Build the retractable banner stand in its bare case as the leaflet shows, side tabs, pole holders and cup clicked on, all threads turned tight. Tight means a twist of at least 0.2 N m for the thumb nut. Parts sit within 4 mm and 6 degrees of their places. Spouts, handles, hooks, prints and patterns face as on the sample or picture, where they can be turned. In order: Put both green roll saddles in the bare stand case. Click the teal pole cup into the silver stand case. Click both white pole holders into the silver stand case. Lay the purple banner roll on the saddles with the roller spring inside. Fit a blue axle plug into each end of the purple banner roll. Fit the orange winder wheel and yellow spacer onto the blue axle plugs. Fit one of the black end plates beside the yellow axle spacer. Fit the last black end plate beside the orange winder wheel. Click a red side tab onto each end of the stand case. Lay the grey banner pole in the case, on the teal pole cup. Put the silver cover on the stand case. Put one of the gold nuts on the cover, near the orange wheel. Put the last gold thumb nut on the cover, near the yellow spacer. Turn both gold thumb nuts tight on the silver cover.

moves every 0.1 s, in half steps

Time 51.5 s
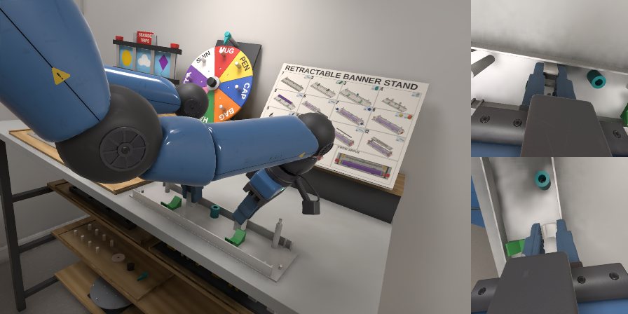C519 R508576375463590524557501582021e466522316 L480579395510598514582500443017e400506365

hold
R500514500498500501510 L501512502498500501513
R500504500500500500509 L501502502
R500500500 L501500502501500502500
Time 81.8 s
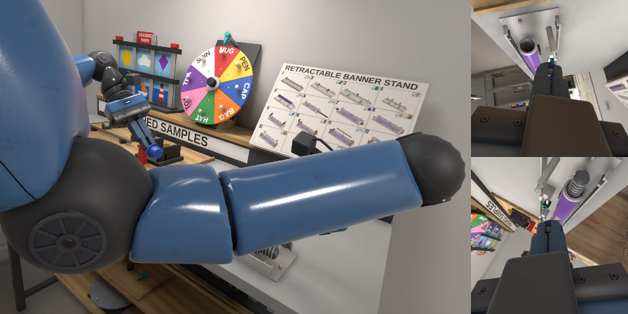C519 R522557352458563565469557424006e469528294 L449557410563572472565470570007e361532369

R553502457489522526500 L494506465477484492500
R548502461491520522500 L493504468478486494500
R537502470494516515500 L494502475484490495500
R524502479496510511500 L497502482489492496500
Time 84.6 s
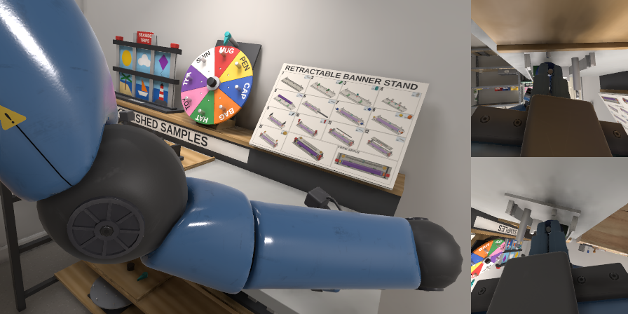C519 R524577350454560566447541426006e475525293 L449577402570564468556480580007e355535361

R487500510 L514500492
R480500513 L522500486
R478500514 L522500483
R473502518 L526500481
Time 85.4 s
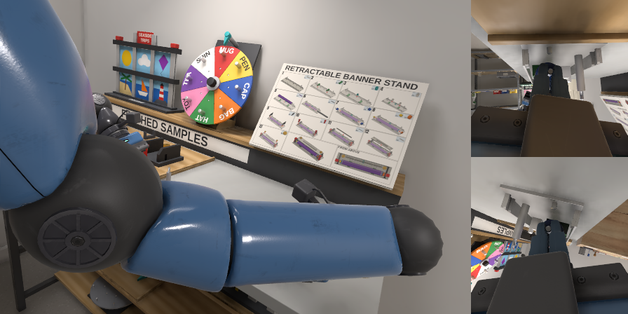C519 R521576352456562565448541425006e470527294 L453577399569566469556480580007e357535361

R486506508 L508498491
R496506501 L500498497
R500502500 L499500498
hold
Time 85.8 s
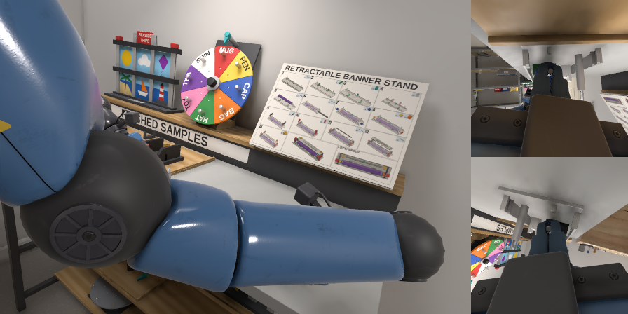C519 R521577352454560565448541425006e472527294 L453577399569564468556480580007e357535361

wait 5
R500500500500500500511 L499500498500500500510
hold
hold
R502496499 L500498500
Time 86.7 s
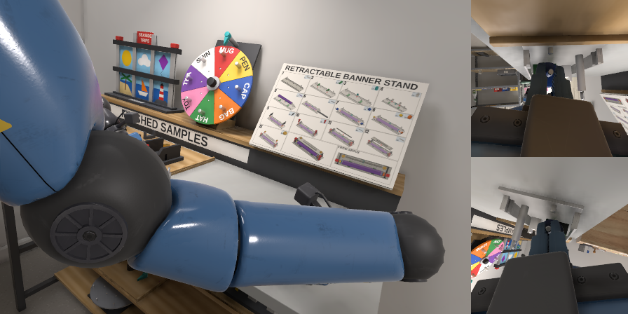C519 R521577352454560565448541425007e472527294 L453577399570564468556480580017e356535361

R500482493 L496480501
R499466486 L490462500
R498452484503500498500 L489454498
R496442491504500495525 L492448499500500500517
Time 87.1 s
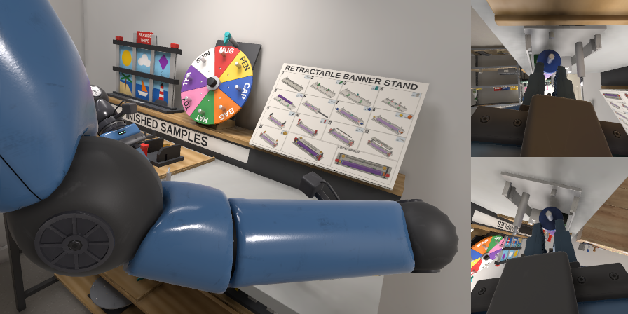C519 R521570349455560566448542426017e470528292 L452570399570564468556480580017e355535360

R485434506504496489500 L486444508504504502500
R471434524508490484500 L477446520509506506500
R454460545509484478500 L462468533516510508500
R438488557508480477500 L448490544523514510500
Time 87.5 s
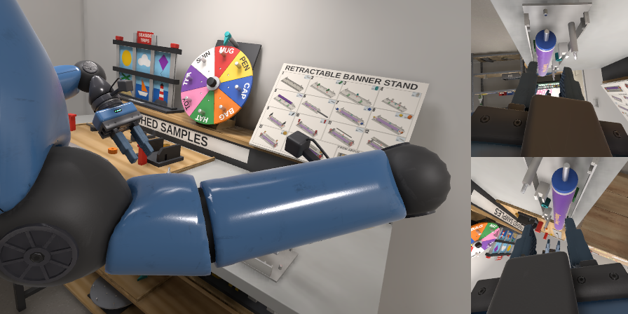C519 R515558354458562566459552425042e464531293 L446560403566569470560476576034e356535362

R431498562508478474500 L442500549524514512500
R433500563510478473500 L443502548524514512500
R434500562510478473500 L443502548524514512500
R433500561508476474500 L443502548524514512500
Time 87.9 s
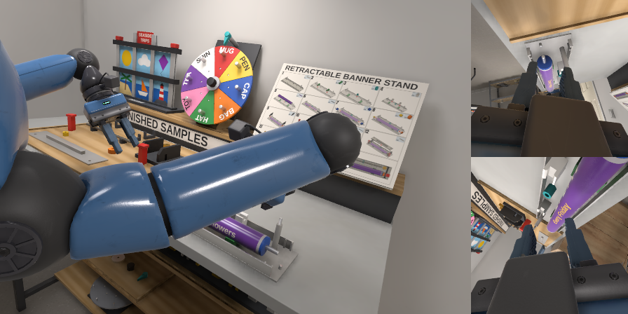C519 R500558369461567563484562423042e454534296 L434560414557579477570468564034e355534365

R433500561508476474500 L443502548524514512500
R434502562510478473500 L445502549524514512500
R434502562510478473500 L443502551524514512500
R434500562508478474500 L443502551524514512500
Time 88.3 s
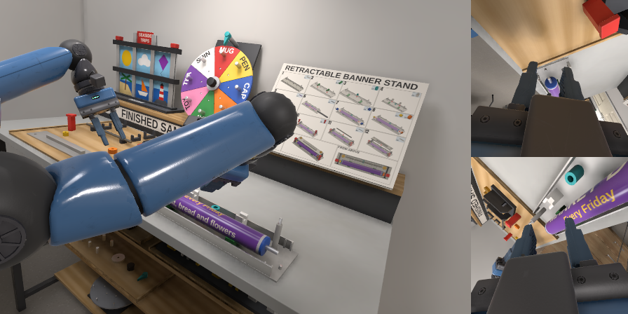C519 R486559383464572560511567426042e447535298 L421561425548587487579464549034e354534368

R434498562507480472500 L445502549524514512500
R434500562507480472500 L443500548524512512500
R434500562508478474500 L445500549526512511500
R434500562510476473500 L445502549526514511500
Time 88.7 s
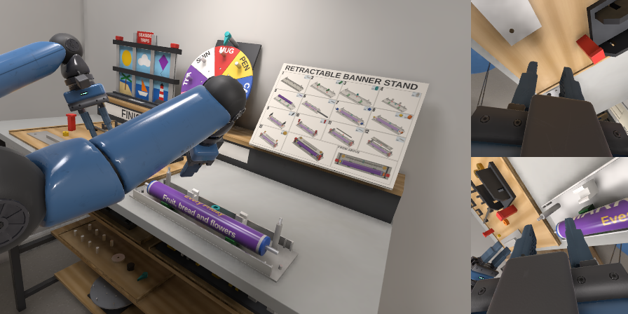C519 R471559397470576558537565434042e443535302 L409561437540592500587463533034e352533369

R434500562510478473500 L443502551525514514500
R434500562508478474500 L443500551525514514500
R434500562508478474500 L445500549524514512500
R436500561508478474500 L445500549524514512500
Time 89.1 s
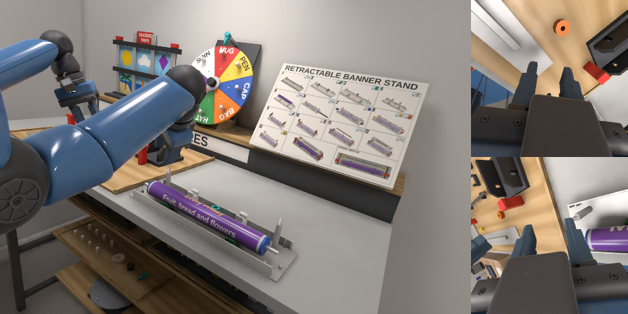C519 R457559411476578558561558446042e439534307 L396561448532594513593466516034e350533370

R434500562510478473500 L446500551524514512500
R435500564510478473500 L446500551526514511500
R435502564508478474500 L443498551526512511500
R434502562508478474500 L443498551524512512500
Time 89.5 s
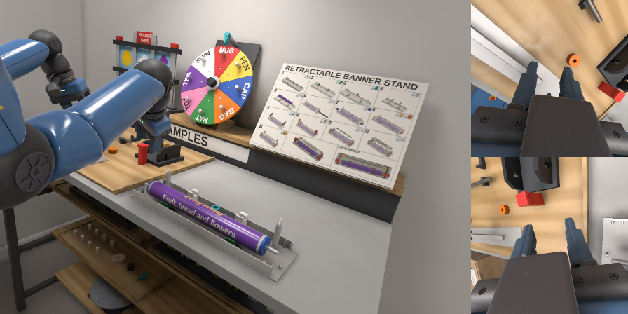C519 R442559426483579559580546461042e436532316 L384561460527592528596472500034e347533371

R434502562508478474500 L446500551524514512500
R434502562507478472500 L446500551526514511500
R435502564508478471500 L445500549526514511500
R434502565510478473500 L445498549524514512500
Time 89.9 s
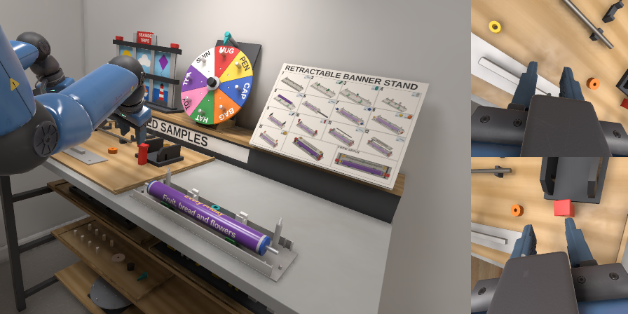C519 R428560441490579561593529479042e430527326 L372561471523587543597482485034e344534371

R434502562508478474500 L445498549524512512500
R436502561508478474500 L447498550526512511500
R437502560508480474500 L450498547524512512500
R444502555508482477500 L454498542521512512500
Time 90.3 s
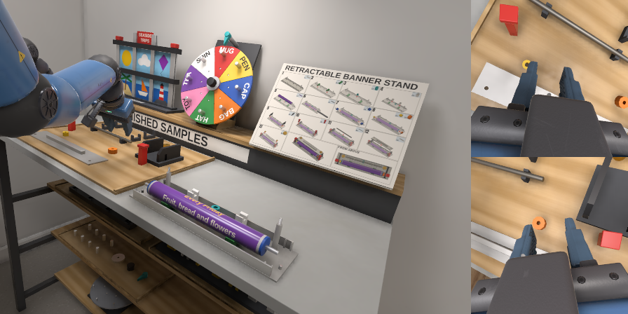C519 R415561453494577563599512494042e423520338 L362561481521581554596492474034e341533373

R458500541505486484500 L464498532518510507500
R472500526504490489500 L477498520511506504500
R487500512 L489498508505502504500
hold
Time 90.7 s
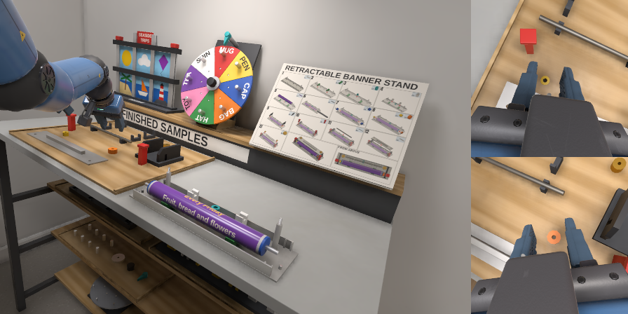C519 R406562462497575566600500504042e420514344 L355561488521576562595500468034e340533373

R503496498500500500500
R502498499
hold
hold
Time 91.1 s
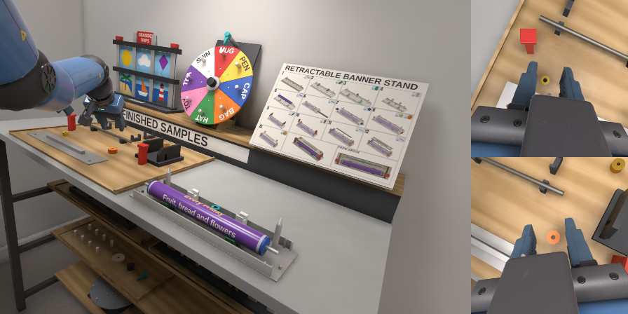C519 R407561462497575566600500504042e420514344 L355561488520576562595501468034e340533373

R499516498 L500516500500500497500
R500532497 L502534499
R500550497 L502550499
R499558498 L502558499
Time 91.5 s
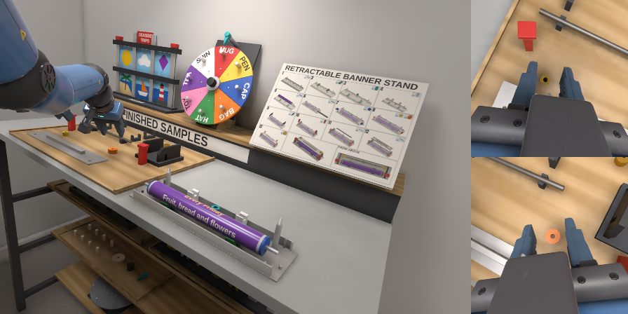C519 R407568461497575566600500504042e419514344 L355568488521575562595500468034e340533372

R499556498 L500558497
R499548498500500500496 L500548497500500500496
R500534500 L500534497
R500520500 L500520500
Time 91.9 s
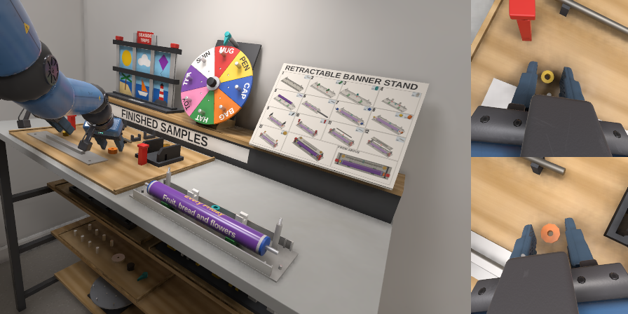C519 R406578461497575566600500504042e419511347 L355578488521576562595500468034e340534371

R500510497 L500510500
hold
hold
R500498500500498500476 L499498498500500500478
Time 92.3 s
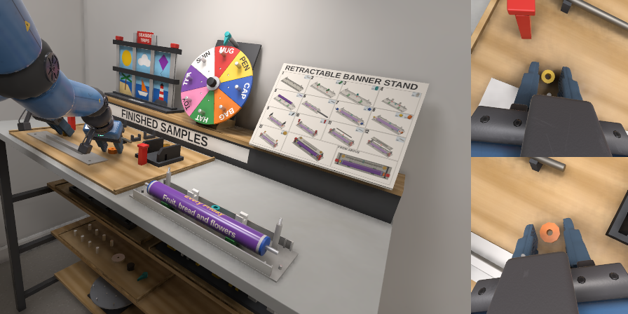C519 R406580461497575566600500504038e419511347 L355580488521575562595500468030e340534371

hold
L500500500
hold
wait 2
R500480500 L500480500
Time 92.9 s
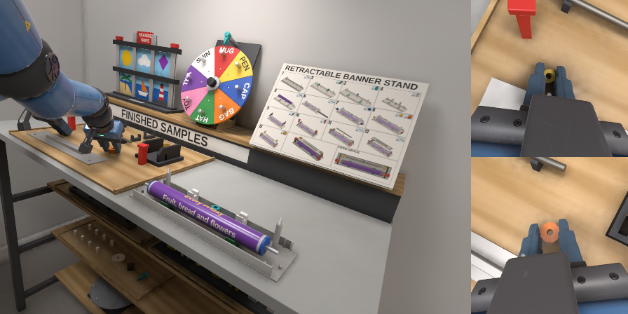C519 R406580461497575566600500505026e419511347 L355580488521575562595500468016e340534371

R500456500 L500456500
R500434497 L502432499
R505420494498504501500 L505420494499498498500
R530434473496510511500 L520434480491494494500
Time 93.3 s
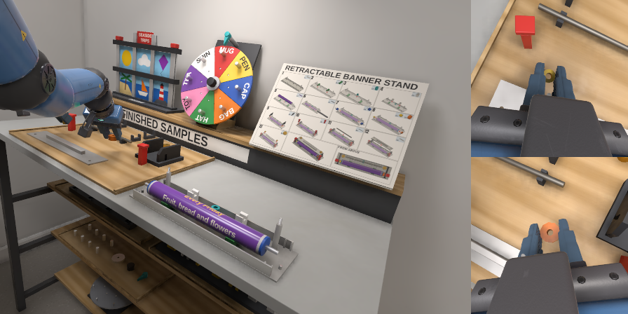C519 R407566461497576565600500504026e420515344 L355567487521576562595499468016e340534372

R555458451493518520500 L538458464481490492500
R567482437492522526500 L551480454477488490500
R575494433492524526500 L555494451476486488500
R577500432490526527500 L555500451473486488500
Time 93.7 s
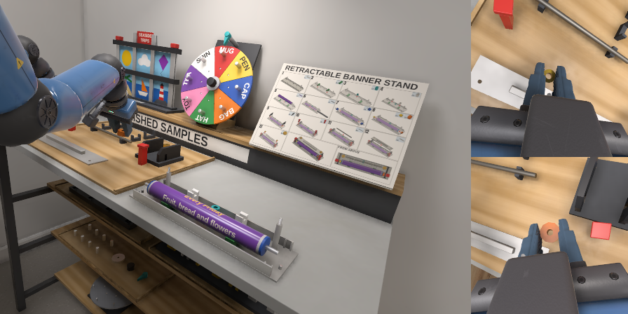C519 R420560448493578562598518488026e427524332 L365561478522583551597488478016e342534371

R574500432490526527500 L554500452473488488500
R572500433490526527500 L551498451475488486500
R572500433490526527500 L553500450475486486500
R574500432490524527500 L555500451473486488500
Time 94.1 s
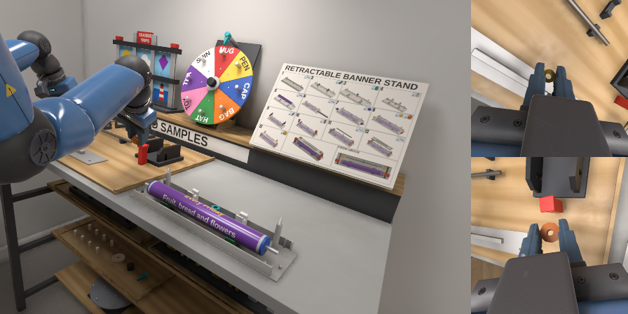C519 R436560433489580559588536468026e433530321 L377561466526590536597476492016e345534371

R574500432490524527500 L555498451474486489500
R572500433490526527500 L555498451474486489500
R572500433492526526500 L555500451475486486500
R573498435492524526500 L554500452475488486500
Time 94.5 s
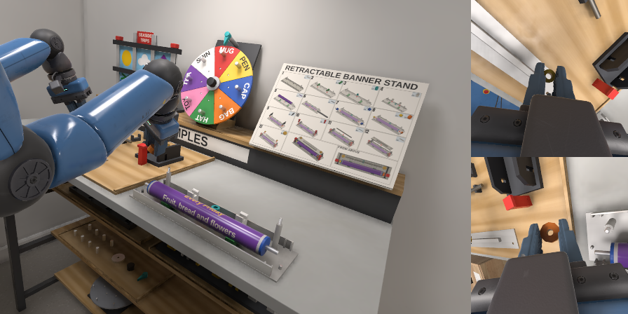C519 R452560417483581557570550450026e438533311 L389561455530593521594467509016e348533371

R572498433490524527500 L553498450473488488500
R571500434490524527500 L554498452473486488500
R572500436490524527500 L555500451476486488500
R573500435490524527500 L555500451476486488500
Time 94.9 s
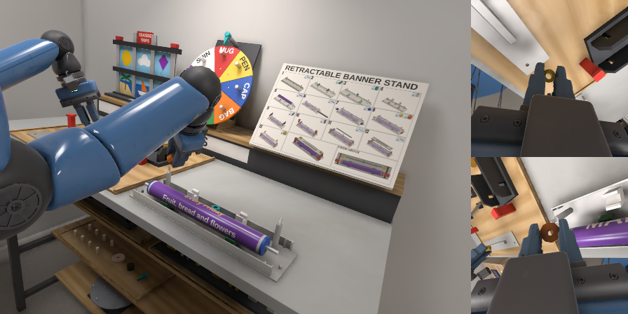C519 R468559402476580555548559435026e442535305 L401561444537593507589463525016e350533371

R572500433490526527500 L555500451473486488500
R571500434491526524500 L555498451473486488500
R571498434491524524500 L555498451475486486500
R572500433490524527500 L554498452475488486500
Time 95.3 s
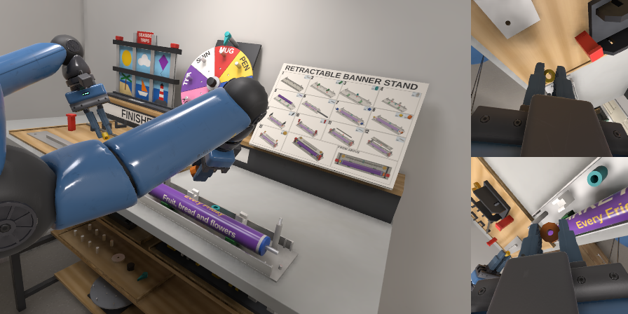C519 R484559387470578556521562425026e446535300 L414561433545589493582462543016e352533369

R573500435490524527500 L554498452475488486500
R572500436490524527500 L557498452476486488500
R572500436489524526500 L557498452474486489500
R573500435489524526500 L555498451473486488500
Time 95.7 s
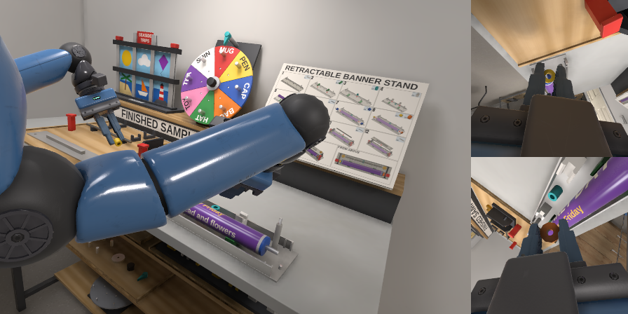C519 R500559372464574556494558419026e454533298 L426561422554582481574465558016e354534368

R573498435492524526500 L554498452475486486500
R572498436492524526500 L554498452476486488500
R572498436489524526500 L555496453476486488500
R569498438491524524500 L553494457476486488500
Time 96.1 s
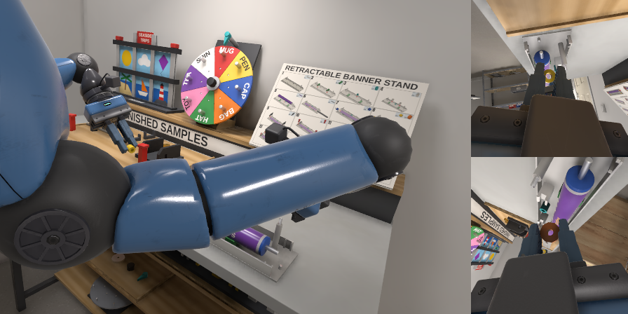C519 R516559357460570559467549419026e465530296 L438560411563572472564472572016e355534364

R562500443491522522500 L548496461479488488500
R548500457493516518500 L536498468483492490500
R532498473496510511500 L522498479488494494500
R515498486496506505500 L510498490
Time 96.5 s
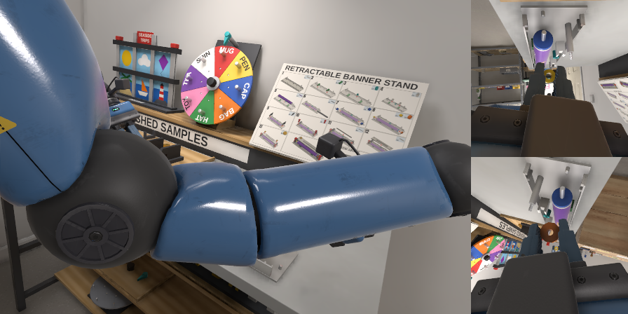C519 R527559347458567561451540423026e474526293 L446560404570564468557478580016e355535362

L502500499499498498500
hold
hold
L500498500
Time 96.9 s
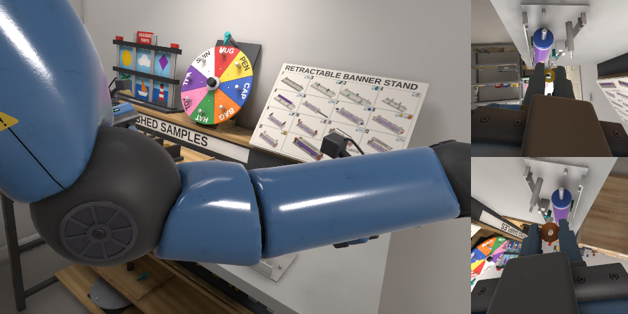C519 R527559347458567561449539423026e474525293 L447560404570563468556479580016e355535362

hold
R500500500
R500502500 L501498502
R500500500
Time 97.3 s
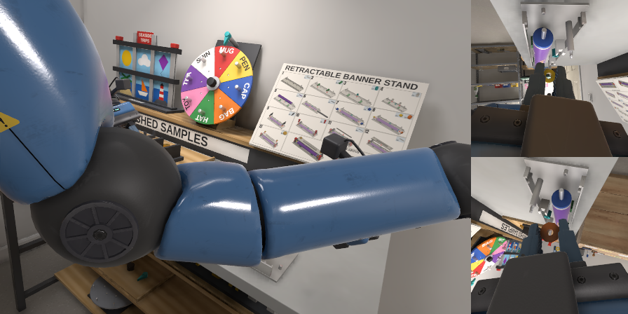C519 R527559347458567561449539423026e474525293 L447559404570564468556478580016e355535362

L500498500
hold
hold
R500510500498500504500 L499510498
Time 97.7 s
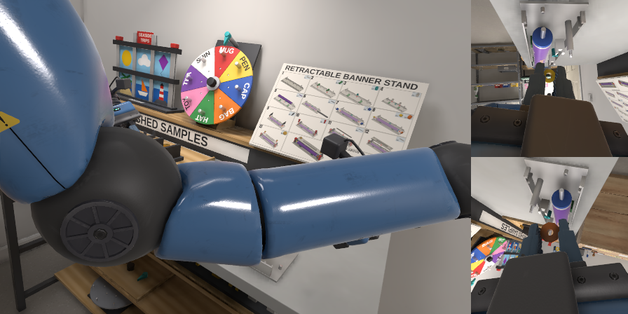C519 R527559347458567561449538423026e474525293 L447559404570563468556478580016e355535362

R500522500496500511500 L499522498
R503536500490500517500 L499536498498500501500
R503546500487500520500 L498546501
R501554502488500517500 L498554501
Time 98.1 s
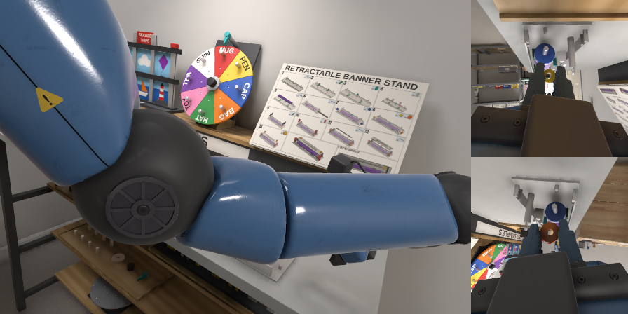C519 R528567347450565557446528421026e480522295 L447567404570564467556479580016e355535362

R501558502491500512500 L499558498501500502500
R502548499495500506500 L499548498
R500532497 L499534498
R499516498 L497516500
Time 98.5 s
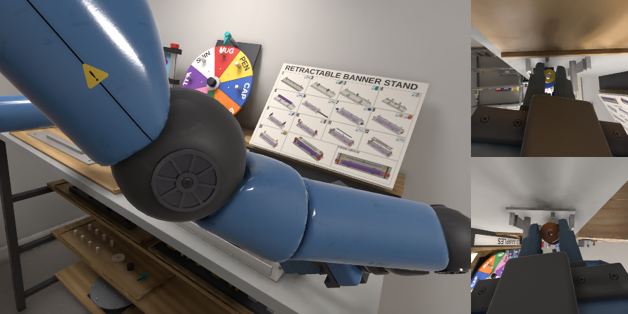C519 R528578347446564554444521420026e485517297 L447578404569564468556480580016e354535361

hold
hold
hold
R498500501 L506500498
R495498504500502500500 L512498496
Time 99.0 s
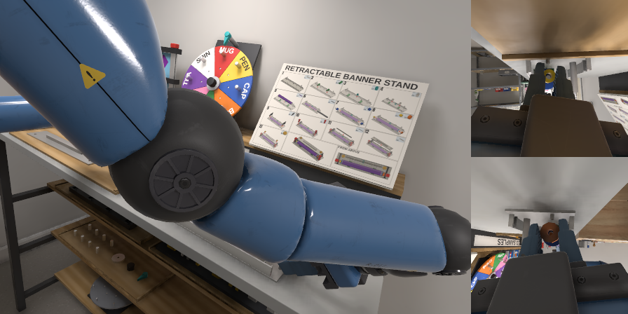C519 R528578347446565554444521420026e485518297 L447578403570564468556479580016e355535361

L511498494
L508500494
L506502495
L506502495
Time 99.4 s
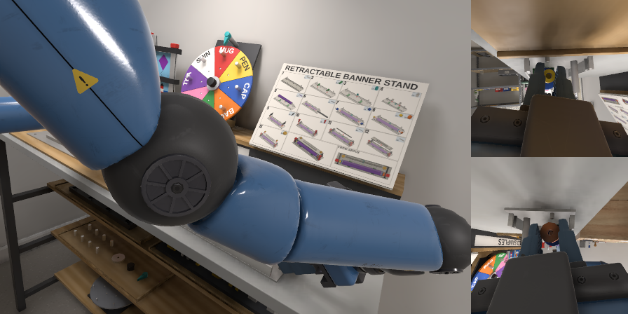C519 R527578348447565555443521420026e484518297 L449578402570564468556479580016e355535361

L506500495
L506500495
hold
L502500499
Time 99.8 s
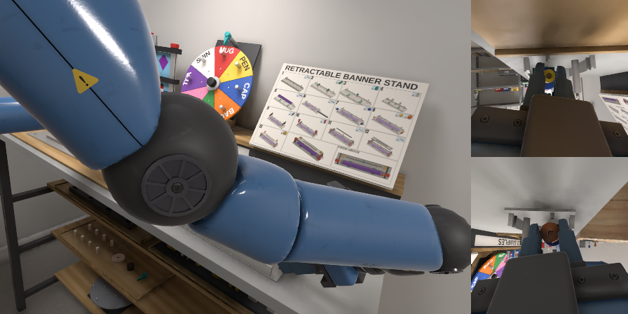C519 R527578348447565555443521420026e484518297 L450578402570564468556479580016e356535361

hold
hold
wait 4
L506502495
L514502489
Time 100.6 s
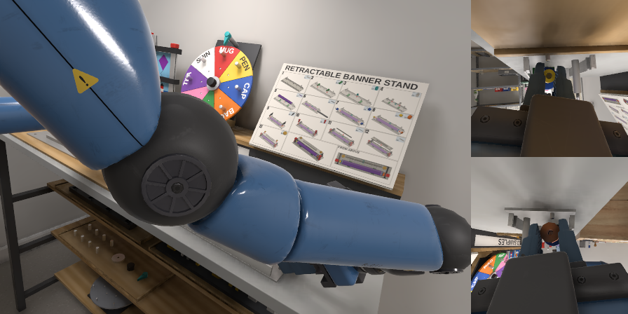C519 R527578348447565555444521420026e484518297 L451578401570564468556479580016e356535361

L516500488
R499500498 L513500490
R496500501 L508500494
R494500505
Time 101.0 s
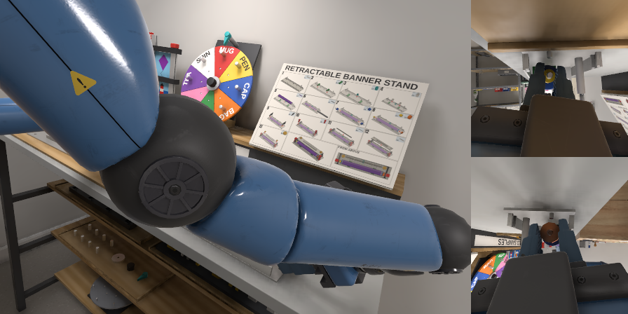C519 R527578348447565555443521420026e483519297 L453578399570564468556479580016e357535361

R494500505
R491502504 L500500500
R484502509
R478500514
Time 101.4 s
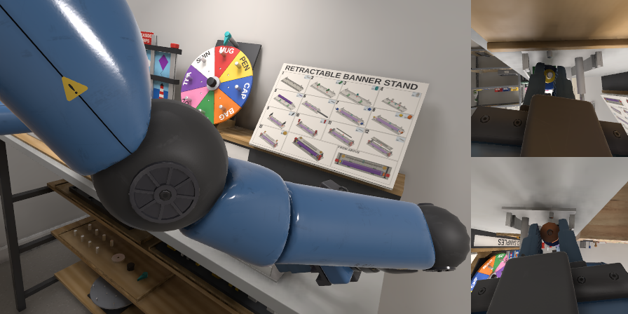C519 R525578349447565555443521420026e481520297 L453578399569564468556479580016e357535361

R473500518 L502500499
R470500517 L505500496499500498500
R472498516 L511500492
R473500518 L518500487
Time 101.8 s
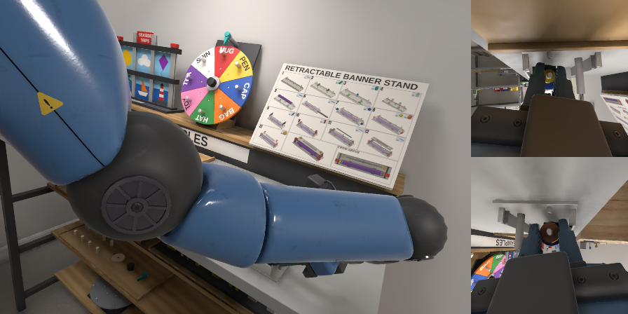C519 R521577352448566554443521420026e477523297 L453578399570564468556480580016e357535361

L516500488
hold
R489504506502498506500 L508500494
R496504501 L502500499
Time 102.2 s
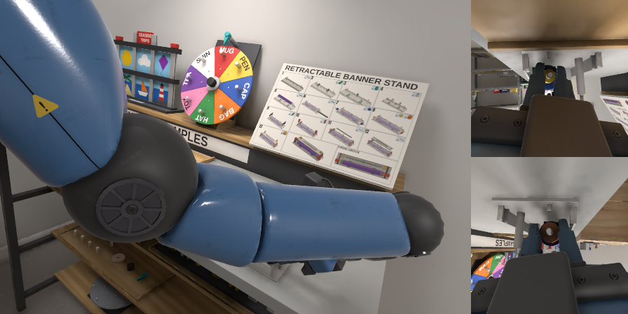C519 R521577352448566554444521420026e477523297 L453578399569565468556480580016e357535361

R497502500 L500500500
hold
hold
R500500500500500500510 L500502500500500500510
R500500500500500500504
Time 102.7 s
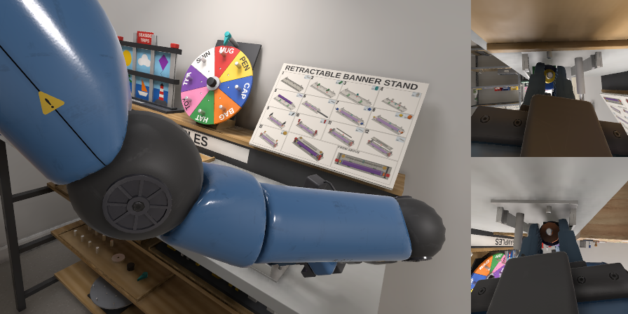C519 R521578352447565555443521420026e477523297 L453578399570564468556479580016e357535361

hold
R499496498 L500498500
R501482494 L494482499
R503464490502500499500 L489464498
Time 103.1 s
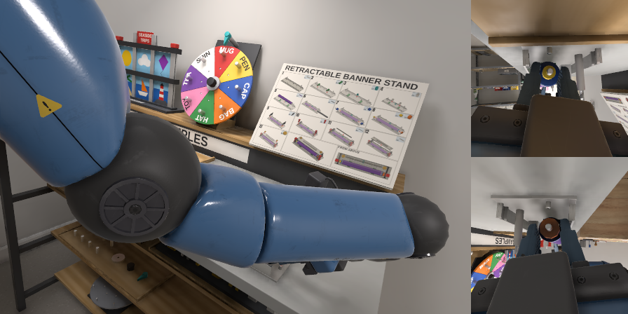C519 R521575351447565555443521420030e477523297 L453576399570564467556480580026e356535361

R503452490505500494500 L489452498
R500448493508500487500 L492448499
R496444498513498480500 L496444501500502500500
R493442508516496475497 L498444507501504502500
